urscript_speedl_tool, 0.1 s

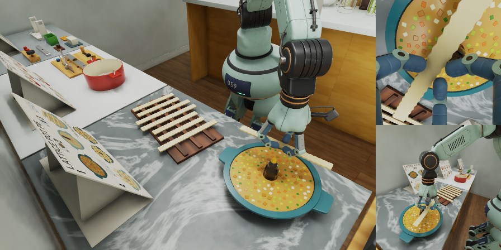R 215 467 446, 0 100 1, -64 1 -77, 22, tips 0 -24 134, 14 9 131, -12 9 130. Base. Camera 597, -5 64 77, 100 7 0

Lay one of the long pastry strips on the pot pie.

speedl(in_tool([0.003, 0.000, 0.004, -0.03, 0.00, -0.02]), a=5)
rq_move(243)
set_thumb([0.000, 0.000, 0.000])
set_index([0.000, 0.000, 0.000])
set_middle([0.000, 0.000, 0.000])
set_base([0.000, 0.000, 0.00])
